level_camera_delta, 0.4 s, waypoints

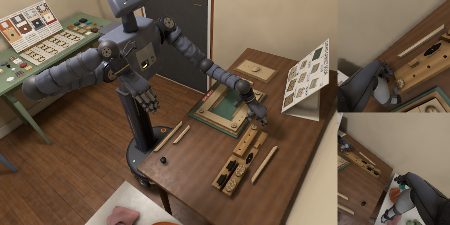R -158 600 637, 0 100 0, 79 0 -62, 96, tips 15 -12 123, 21 106 124, 4 106 125, -13 107 122, -28 104 102. L 351 980 800, -1 100 0, -79 -1 62, 21, tips 16 -21 107, 17 -72 107, 6 -44 74, -10 -41 66, -21 -39 60. Base. Camera 1052, -8 72 68, 99 11 0

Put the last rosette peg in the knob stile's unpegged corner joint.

R500500500t500500500 L500545500500500499501i500501500m500500500r500501500l501501499 B500500500
